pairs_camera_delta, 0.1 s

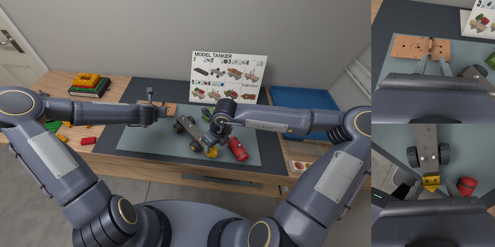R 116 95 671, -3 58 82, 80 -48 36, 63. L -130 -67 788, 8 -16 98, 99 8 -7, 33. Base. Camera 1501, 0 -61 -79

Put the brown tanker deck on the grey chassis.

R: position x=+33 y=-13 z=-22 rotation rx=+8.0 ry=-0.6 rz=+6.6 grip=+6 | L: position x=-3 y=-32 z=+26 | base forward=+0 left=+0 turn_left=+0.0
